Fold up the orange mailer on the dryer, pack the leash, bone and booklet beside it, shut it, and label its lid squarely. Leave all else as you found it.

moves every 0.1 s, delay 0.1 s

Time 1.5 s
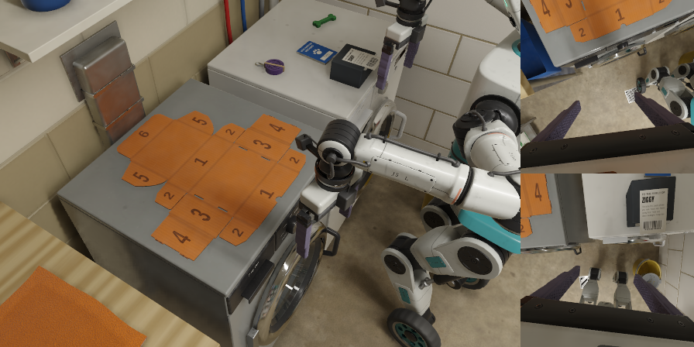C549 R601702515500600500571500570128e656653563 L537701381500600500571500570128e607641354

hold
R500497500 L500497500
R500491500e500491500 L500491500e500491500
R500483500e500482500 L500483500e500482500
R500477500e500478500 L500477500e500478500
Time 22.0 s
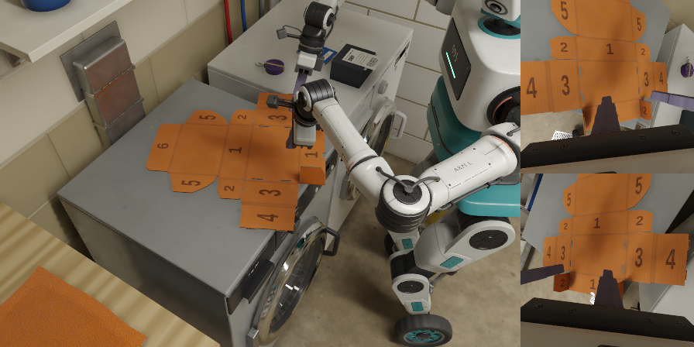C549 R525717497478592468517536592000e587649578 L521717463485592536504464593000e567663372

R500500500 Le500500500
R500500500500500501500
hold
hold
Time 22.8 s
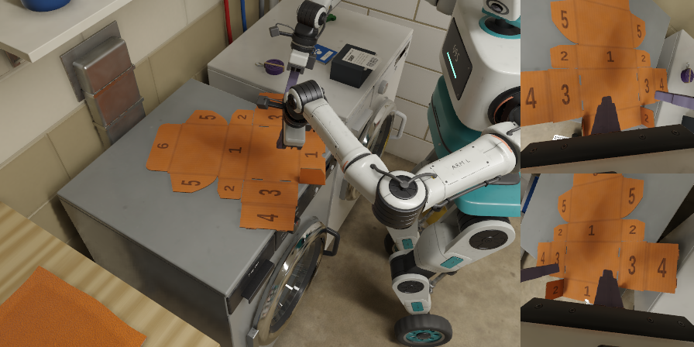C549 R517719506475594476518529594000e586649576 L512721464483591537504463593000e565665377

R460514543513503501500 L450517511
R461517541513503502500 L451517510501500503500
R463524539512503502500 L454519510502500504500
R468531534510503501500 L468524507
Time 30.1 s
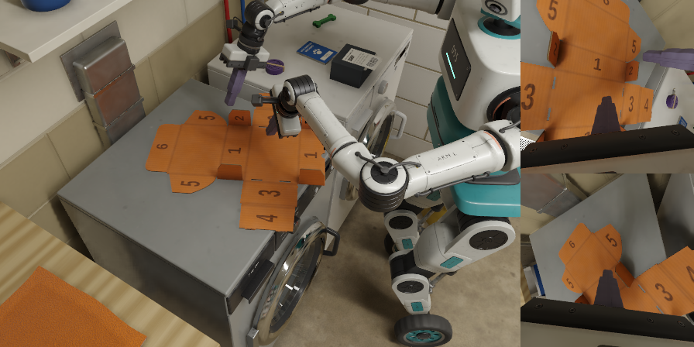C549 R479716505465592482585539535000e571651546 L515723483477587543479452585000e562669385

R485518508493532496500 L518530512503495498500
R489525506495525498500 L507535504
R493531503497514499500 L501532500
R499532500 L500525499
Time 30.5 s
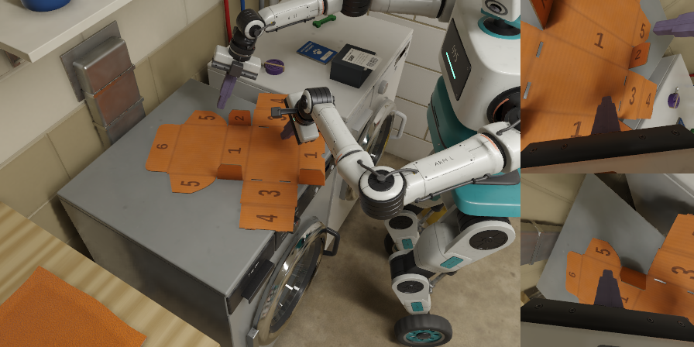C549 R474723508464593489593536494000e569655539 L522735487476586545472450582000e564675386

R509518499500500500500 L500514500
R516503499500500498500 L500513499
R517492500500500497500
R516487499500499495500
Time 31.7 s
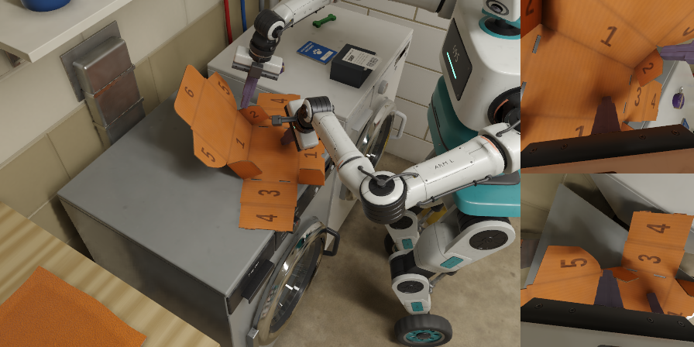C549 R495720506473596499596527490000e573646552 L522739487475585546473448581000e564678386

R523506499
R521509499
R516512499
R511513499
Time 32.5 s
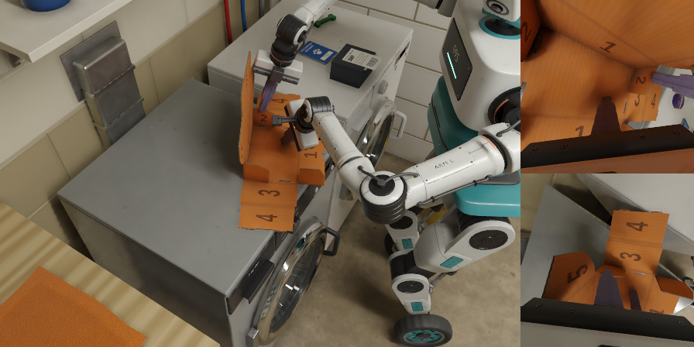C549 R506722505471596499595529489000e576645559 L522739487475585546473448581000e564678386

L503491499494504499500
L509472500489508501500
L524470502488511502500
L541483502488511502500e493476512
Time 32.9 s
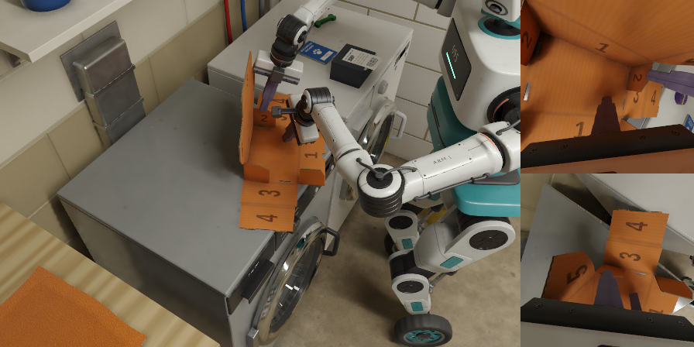C549 R506722505472596499596528489000e576645559 L524733487477589540478455587000e562673388

L548495502488511502500e495484512
L550501502489510501500e496491515
L550503503489510500500
L548504507489511500500
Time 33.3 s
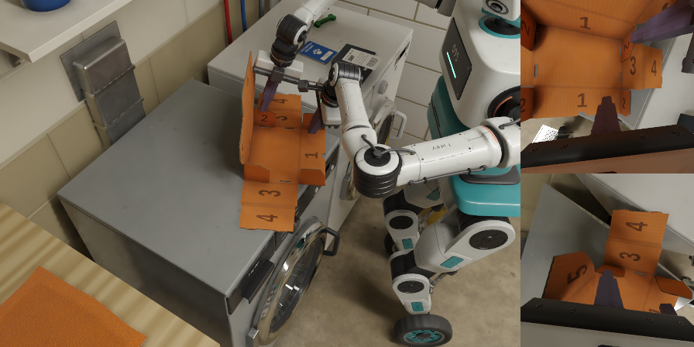C549 R506722505472596499596527489000e576644559 L544729488480594528495471595000e560665394

L538508522489511500500
L523511534490510500500
L504508525494506500500
L488502510498502500500
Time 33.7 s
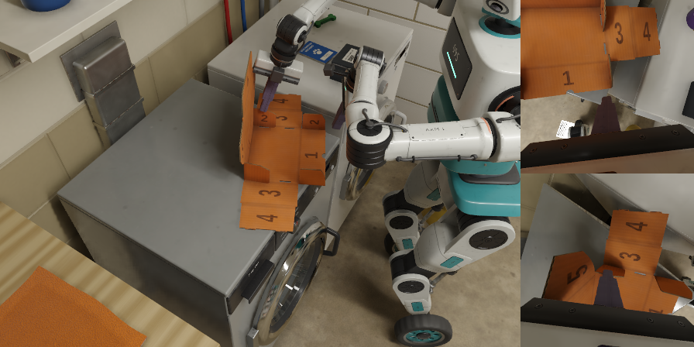C549 R506722505472596499596527489000e576644559 L561733498483598514512488599000e559663416

L480498502499500501500
L478494502499500504500
L480489503497499508500
L479485502495498512500
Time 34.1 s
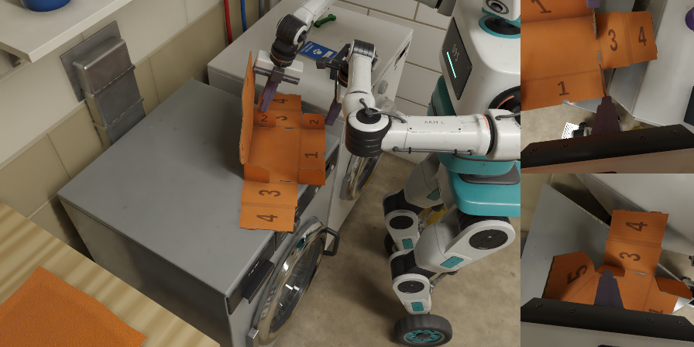C549 R506722505472596499596527489000e576644559 L554731500480597511513491599000e559660419

L475486501495497514500
L473489501496497515500
L471493502499498515500
L471495502501499514500
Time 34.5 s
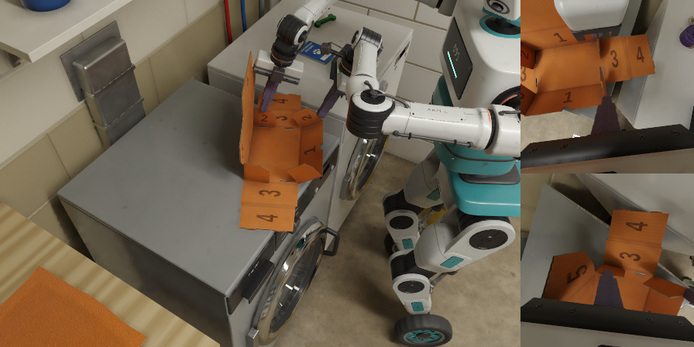C549 R506722505472596499595528489000e576644559 L546724501460592504511500599000e560654424

L472497502501500512500
L473496502501500510500
L473497502501499510500
L473499502501499510500
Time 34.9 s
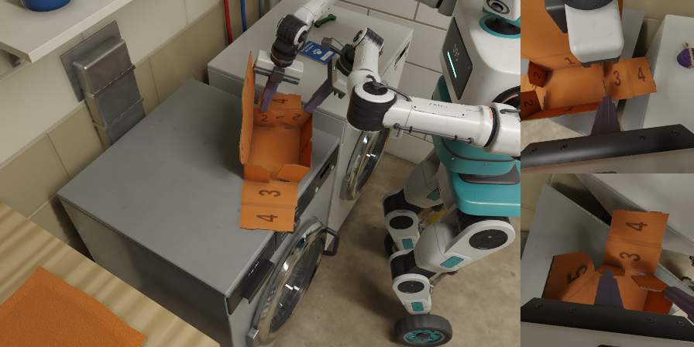C549 R506722505472596499596528490000e576644559 L536720502446584506511500599000e560652425

L475503502501500511500
L479505502501500512500
L488505501501500508500
L496505500
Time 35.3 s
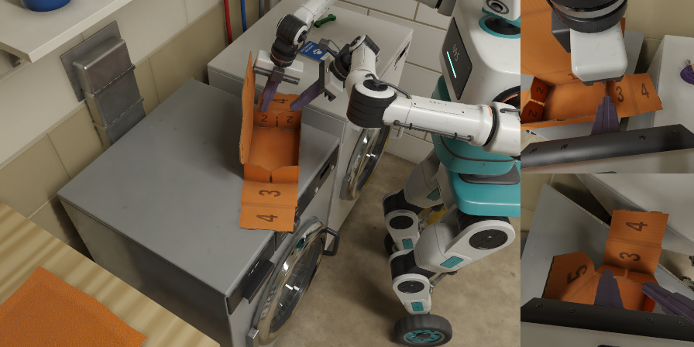C549 R506722505472596499596527490000e576644559 L526720503432573507510500599000e561652427

hold
hold
R502505501
R502501501500500498540
R502501501500500498540
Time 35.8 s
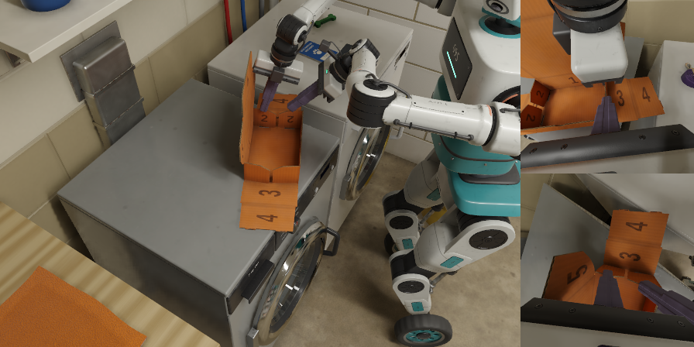C549 R506722505473596499596527490000e576644559 L526720503431572507510500599000e561652427

R501501501500499499540
R500502500500499499536
hold
hold
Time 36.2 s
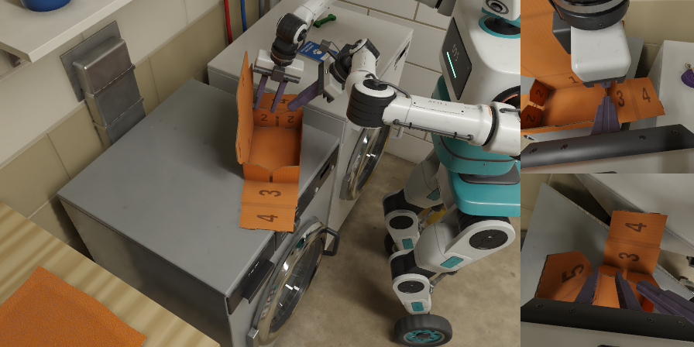C549 R507722505474597499596526490041e576644559 L526720503431572507511500599000e561652427

R502501500500500498500
R515501499499501490500
R526501498499501483500
R519502498499500487500
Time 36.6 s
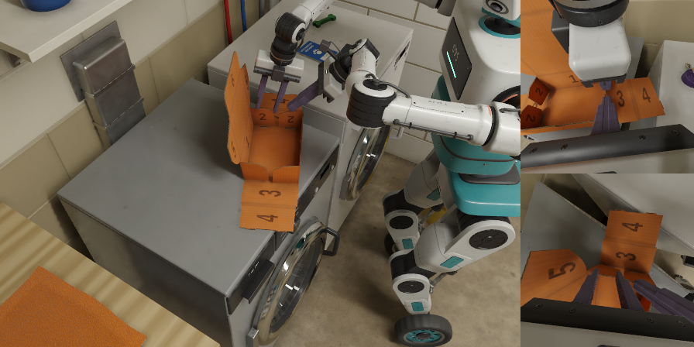C549 R512722505484599498598516489041e575645557 L526720503431572507510500599000e561652427

R507503499499500495500
R501507500
R500509501 L502504500
R499509501 L506497499
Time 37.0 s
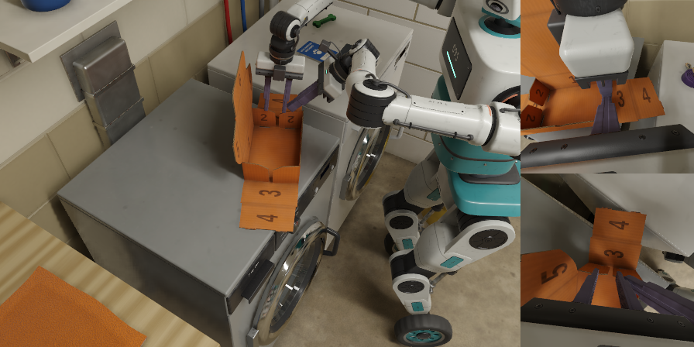C549 R515723504491600497599508489041e575645557 L526720503431572507510500599000e561652427

L510491494500500498510
L502490474500500495509
L492495454499500492517
L487497444499500491500
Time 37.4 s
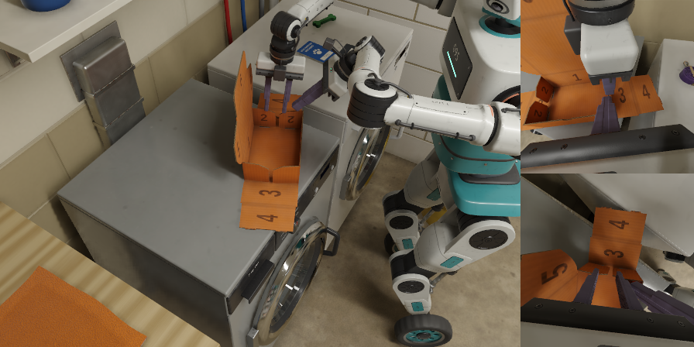C549 R515723504491600497599508489041e575646557 L528717495435576507511500599002e559648415

L488498443499500490515e501496439
Re499501498 L488498444499500490500e506497441
L487498444499500490508e510498445
R499509502501500499500 L486498444498500490500
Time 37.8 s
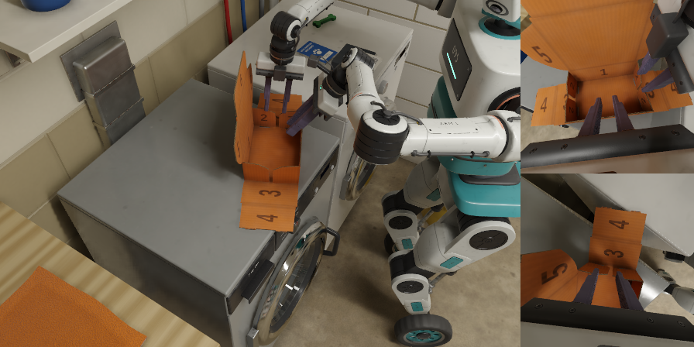C549 R515723504491600497599508489041e575645557 L523715470447584506511500599034e561647388

L486502447498500491500
L482516462499500493500
L479531478499499496500
L481536491499499498500
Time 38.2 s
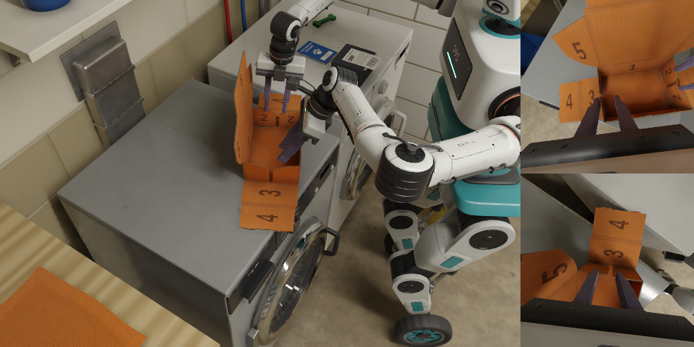C549 R515723504492600497599508489041e575645557 L517717451456590506512499599034e565648375

L483534499500500500503
L484532502
L486528502
L492516501
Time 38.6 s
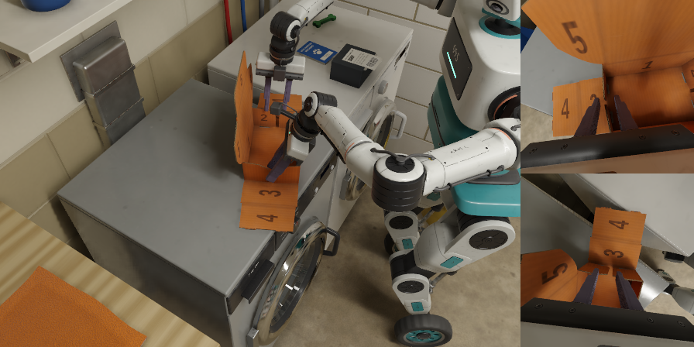C549 R515723504492600497599508489041e575645557 L509734449458591505511500599037e564657378

hold
L499501501
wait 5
L498501501
hold
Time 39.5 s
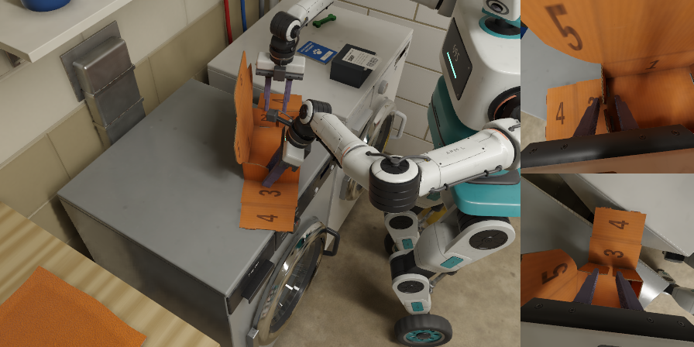C549 R515723504492600497599508489041e575645557 L508736449458590505511500599037e564658379

hold
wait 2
L499501500500500499464
hold
hold
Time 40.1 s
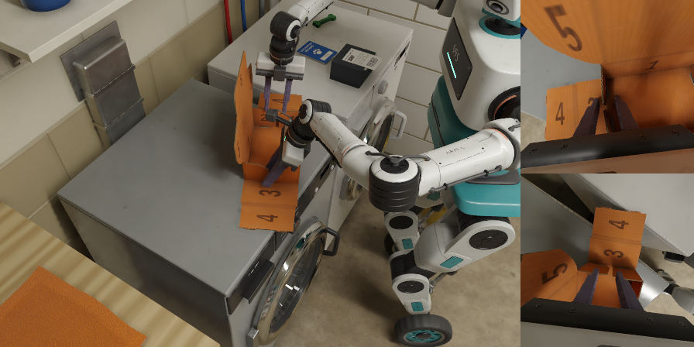C549 R515723504492600497599508489041e575645557 L508737449458591505511500599037e564658379

hold
hold
hold
R499506502500499500496
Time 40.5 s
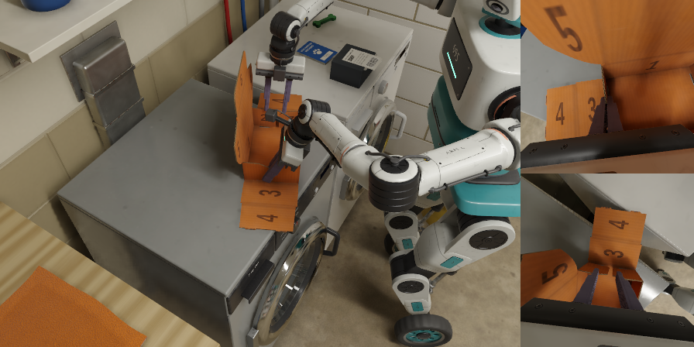C549 R515723504492600497599508489041e575645557 L508736450458591505511500599003e564658379

R499494506500496501500
R500482512498491503483
R500479520495482506500
R502486529493474509487
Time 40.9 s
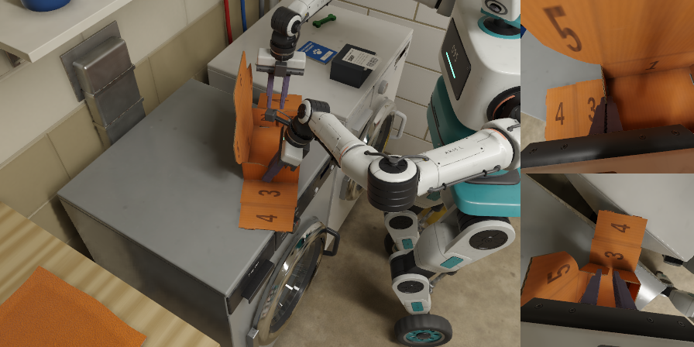C549 R515718508489599493599511500024e579643565 L507736450458591505511500599002e564658379

R502493533492470511500 L500501500502500500500
R503496535492469511489 L500501500505500500500
R504499538494469510500 L500501499506500500500
R504504542495470510500 L500501499505500500500
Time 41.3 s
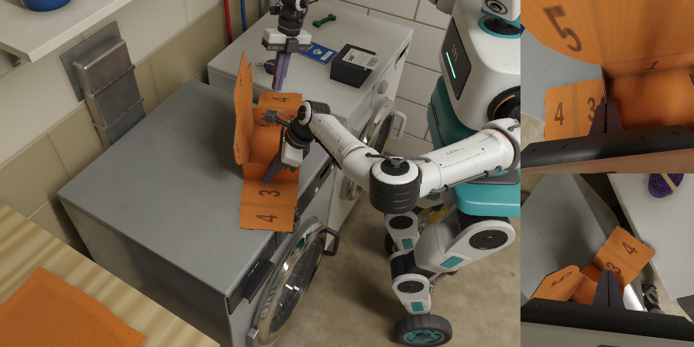C549 R517714523480595475587529541000e594649584 L507736449459591509511495599002e565659376

R504512545496473510500 L499501499503500500500
R505519547498476509500
R505523546499479508500e520512515
R505526541499481508500 L500501500
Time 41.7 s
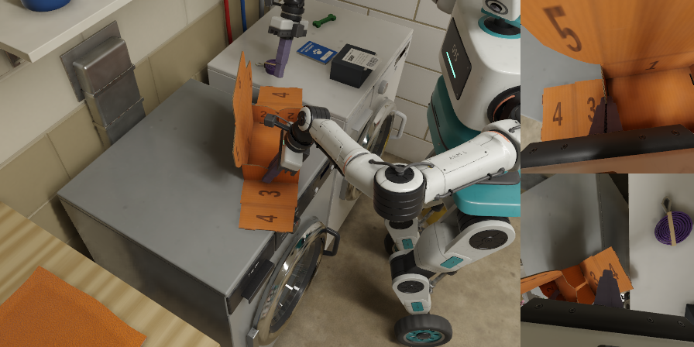C549 R519721543479590462560543568000e605656593 L507736449459590512511492599002e566659374

R503535525499486506500
R501542508498492504500
R500529500
R500509499
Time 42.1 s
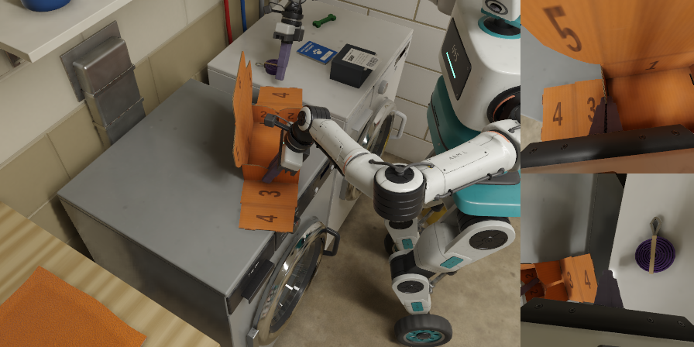C549 R520736552480587455543549576000e607663594 L507736449459590512511492599002e566659374

R500500499500500500500
hold
hold
R498500486500497501500
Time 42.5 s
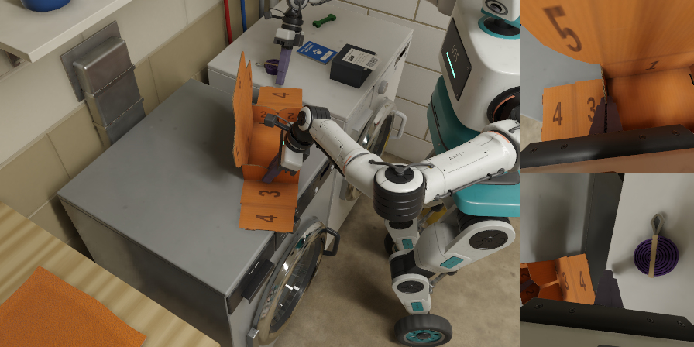C549 R520737552479587455543549576000e607663594 L507736449459590512511492599002e566659374

R496499473499494503500
R495498469499493504500
R495496469500492505511
R496488465501488506500
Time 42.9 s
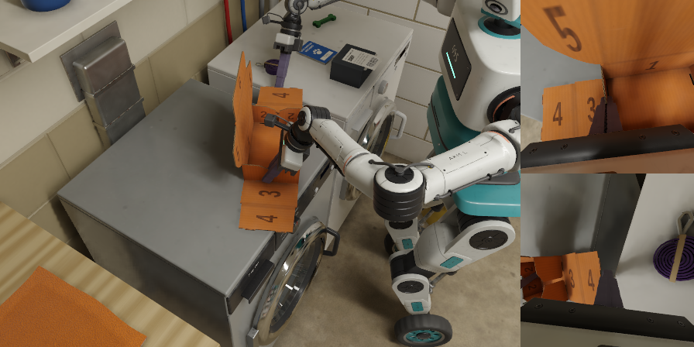C549 R519736543479586453534551579000e604664592 L507736448459591511511493599003e566659374

R495480460502485508535 L501501508
R494475461505485508500e485488490 L501503509502501500500
R494471466508487506540e483481488 L500504504499501500500
R494470463512491504528 L501506507498501500500
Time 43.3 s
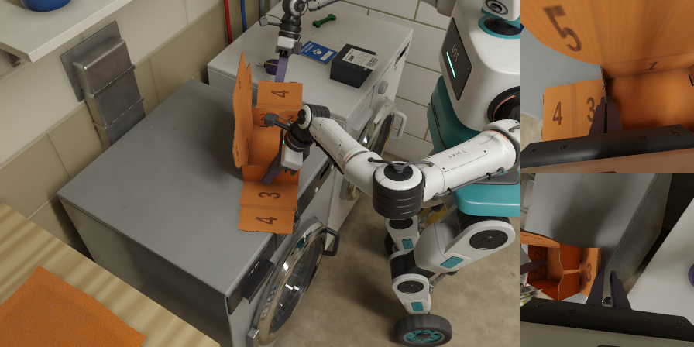C549 R516726528480587455511548587036e597659588 L507736448458591507510497599003e565658377

R495474467516496501500 L501507505497501501500
R496479467518500499500
R496488467518502499500
R496501469514502499500
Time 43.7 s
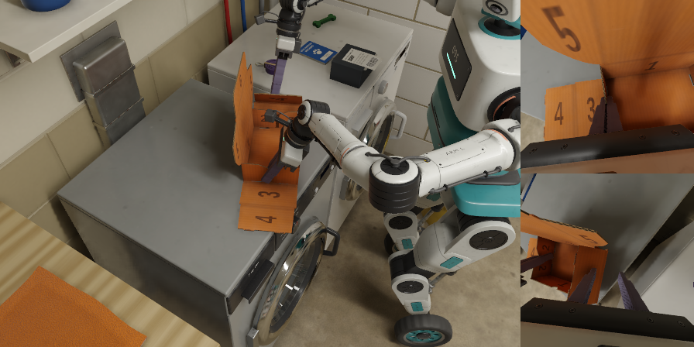C549 R515716513481595476506525597052e584648574 L507736449458591505512500599003e564658378

R497512473511502499500
R498521480509502499500
R498526486507501499492
R499527491506501498500
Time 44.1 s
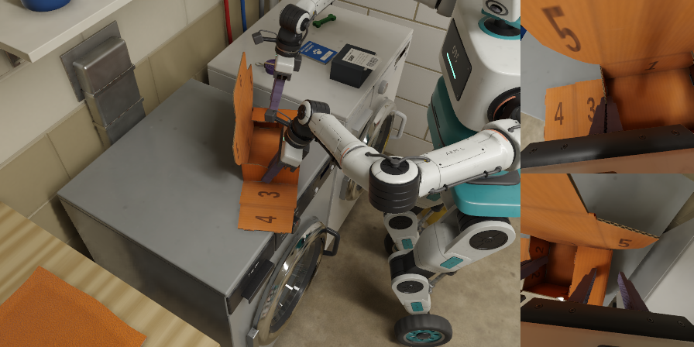C549 R514721502481598493510509599052e576648560 L507736449458591505512500599003e564658378

R500528498506501499500
R500527501505501499500
R499524503503501499487
R499515504
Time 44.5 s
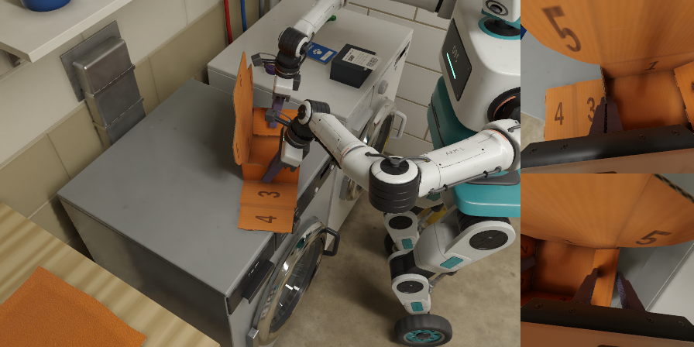C549 R514732500483599501511501599034e574652555 L507736449458591505512500599003e564658378

R500505506501500500486
R500499507
R500498507501499500490
R500498507501499500490
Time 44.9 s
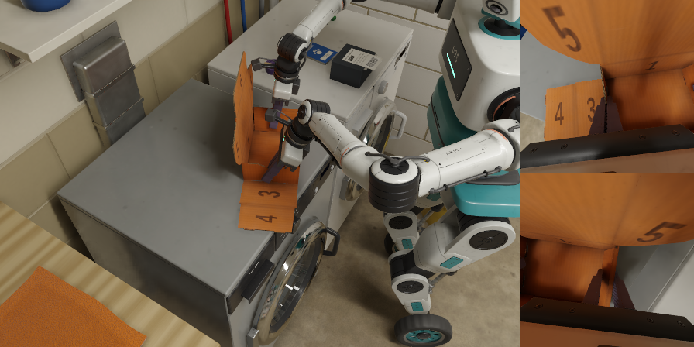C549 R514734503483599501512501599018e574652557 L507736449458591505512500599003e564658378

R500498506502500500492
R500498504502500500493
R499499502
L500507498499499500500
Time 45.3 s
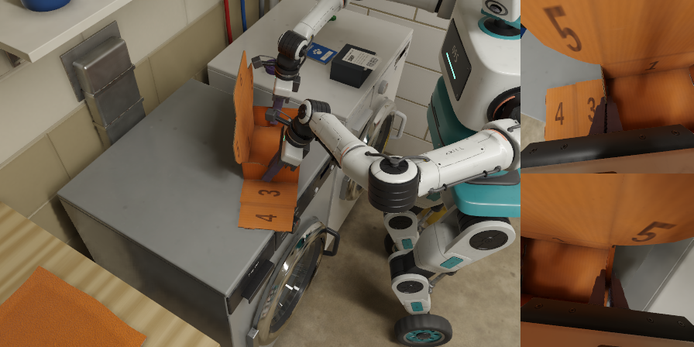C549 R514734504483599502512500599009e575652557 L507736450458590506512499599002e564658379

R499500501
R499505501
R499511501
R499516501e499503498
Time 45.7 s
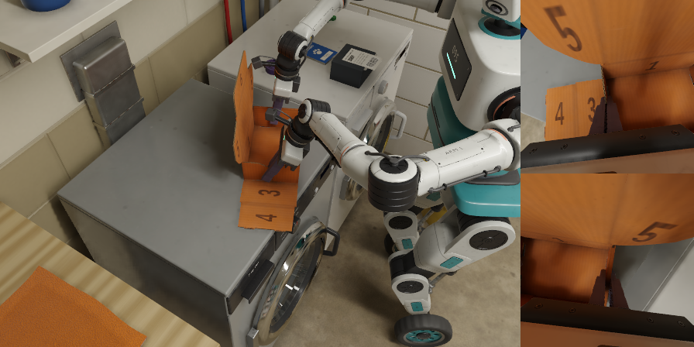C549 R514734504483599502512500599009e575652557 L507736450458590505512500599002e564658379

R499522501
R499522501 L500507499
R500521501500499499504
hold
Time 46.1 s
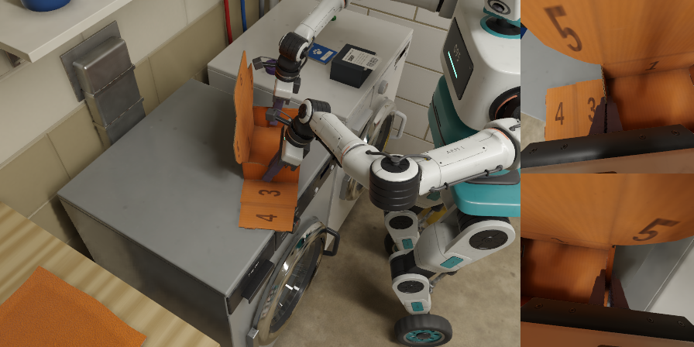C549 R514735504481598502512500599009e575651557 L507736450458590505511500599002e564658379

hold
hold
hold
hold
hold
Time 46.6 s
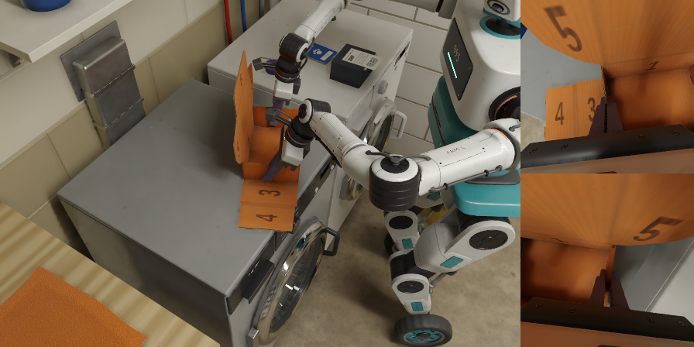C549 R514735504481598502511500599009e575652557 L507736450458590505511500599002e564658379

R501509500500500498490 L500504499500500500528
R501502501 L500502499
R501500500
L501497499
L509479499
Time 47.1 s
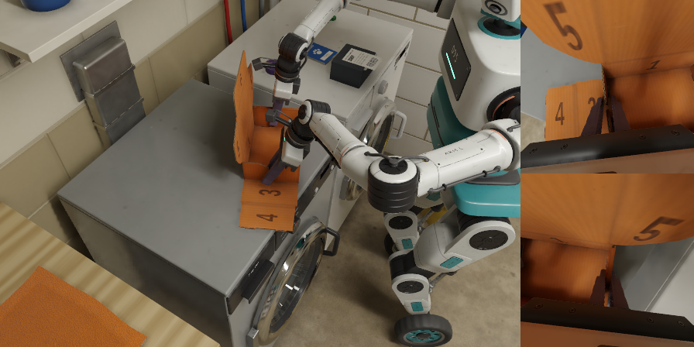C549 R514735505482598502511500599009e575651557 L508737450458591505511500599030e564658378

L516462497500499499494
L517457489503498497500
R500500500 L512461480507496494479
L502474466513493488500
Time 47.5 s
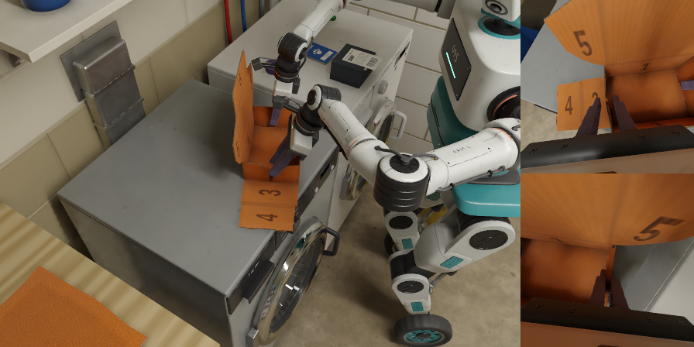C549 R514735505483598502512500599009e575651557 L514721446460591507509496599030e568650370

L492487456517491484470
R500500500498500500500 L487498451518491485500
R500500501495500501500 L486505450517491487500
R500500501494500501500 L486511452514492489500e517511480
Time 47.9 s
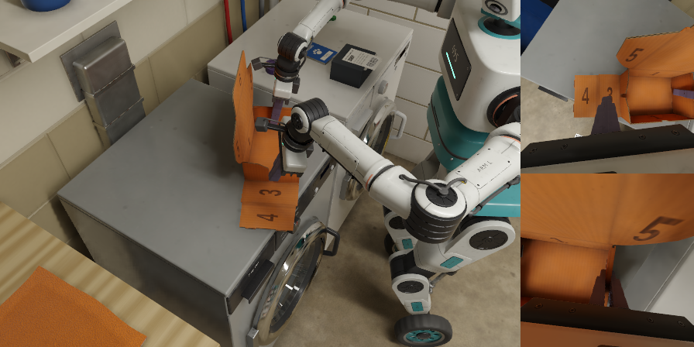C549 R514735505483599501511501599009e575652558 L511716430476594524495474597000e577653357

R499500501494500500500 L487516454511494491500e512510488
L487521454510494492500e508513493
L488525458509494493500e503516498
L492535475508497496500e499517502
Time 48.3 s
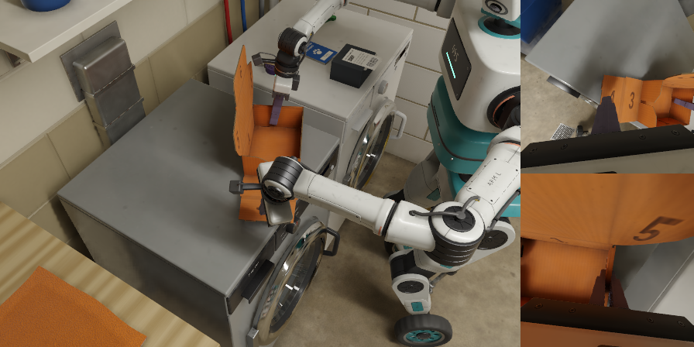C549 R514735505482598494511508599009e577653562 L504724406488590542478456587000e583660351

L497542493506499498500
L499528500
hold
L500500500
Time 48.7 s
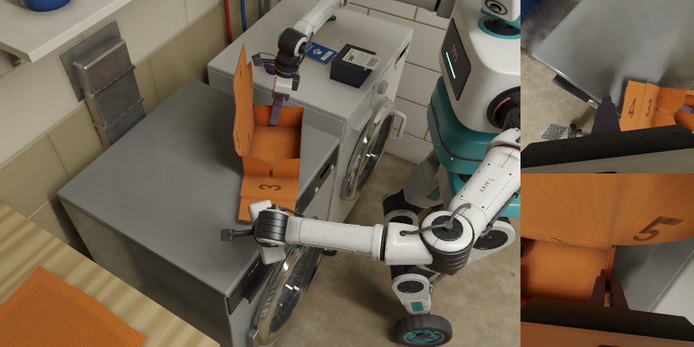C549 R514735505482598494511508599009e577653562 L503737402490587548475451583000e582666352

hold
hold
hold
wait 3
L502500513501503501500
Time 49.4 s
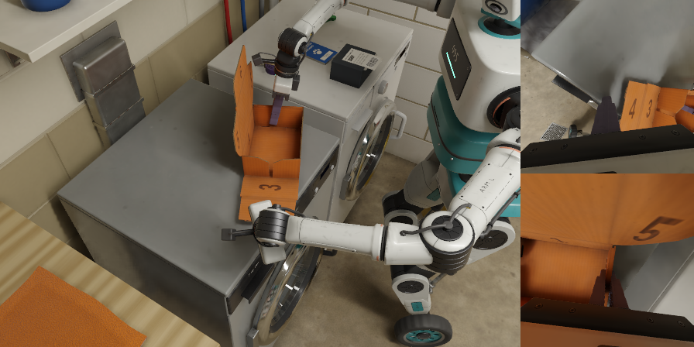C549 R514735505482598494511508599009e577653562 L503737402490587548475451584000e582665352

L503499526502505502500
L503498532502507503500
L502496532501509505511
L503488535500512507500
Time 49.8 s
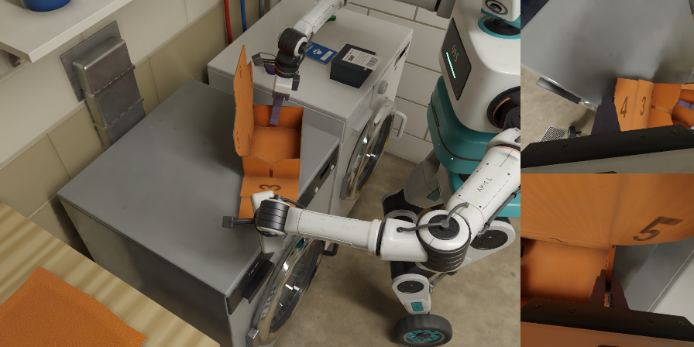C549 R514735506482598495511507599009e577652562 L504736412490586550484449585000e581666354

L503480541500514508535
R500501492498500500500 L503475539497514508500
R500503496501500500500 L502472534493513508540
R500504495502500499500 L502471534489510506500e482477519
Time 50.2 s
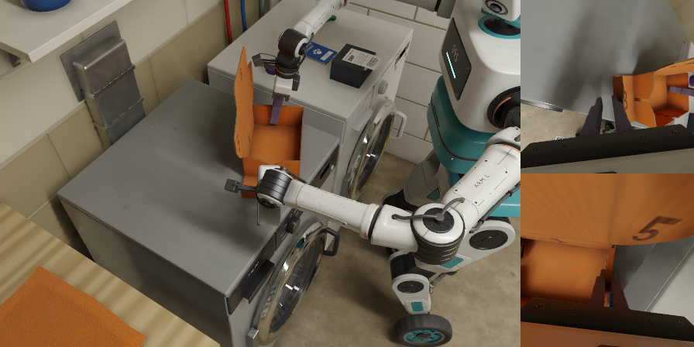C549 R514735506481598498511504599009e576652560 L505727427490587549508452587045e576662358

R500505496503500498500 L503473533485505504500
R501505497502500498500 L503479533483501503500
R501505498 L504488533483498502500
L504501532485497502500
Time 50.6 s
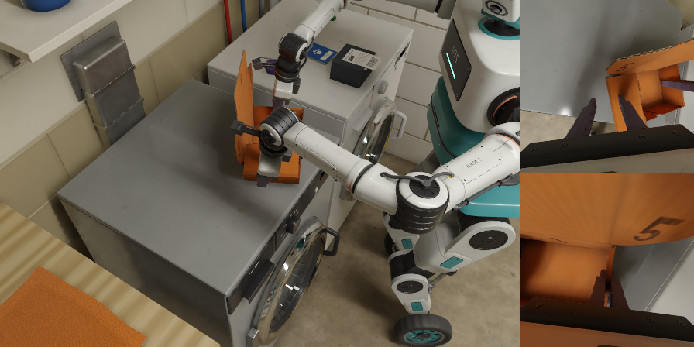C549 R514735505481598503511499599009e575652558 L506716441487595528516474595052e567651371

L503512528488498502500
L502520520491499501500
L501524514493499500493
L501527509494499500500
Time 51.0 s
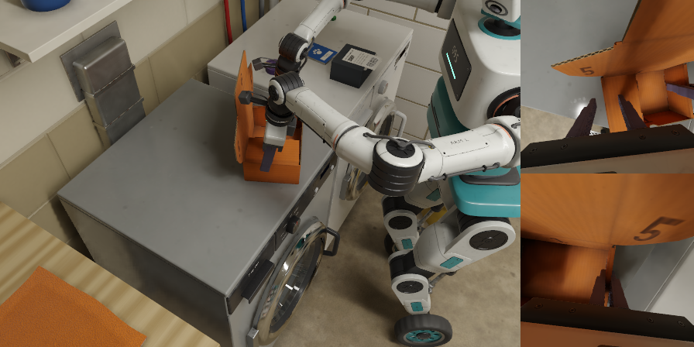C549 R514735505481598502511500599009e575652558 L508720451483598512513490599052e563650382

L501529503494499500492
L500527499495499501500
L499523498
L499513496499500500487
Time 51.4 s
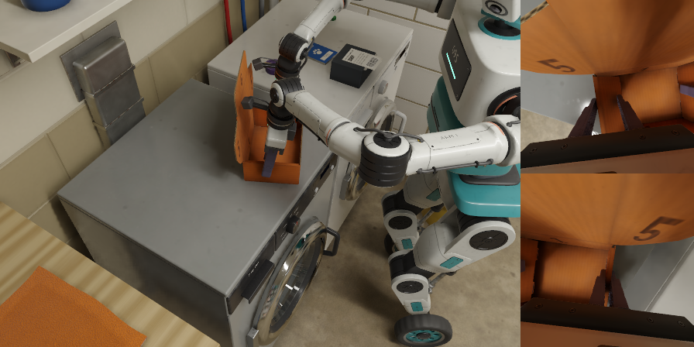C549 R514735505481598502511500599009e575652558 L508733454482598503511499599044e560655390

L498503495499500500473
L499499496
L499499496500500500490
L499498495499500500490
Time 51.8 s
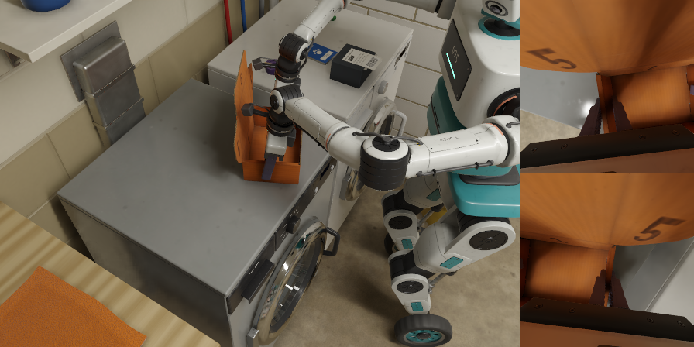C549 R514735505481598502511500599009e575652558 L508734452482598503511499599022e561655388

L499498494498500500491
L499498496498500500493
hold
L499499500
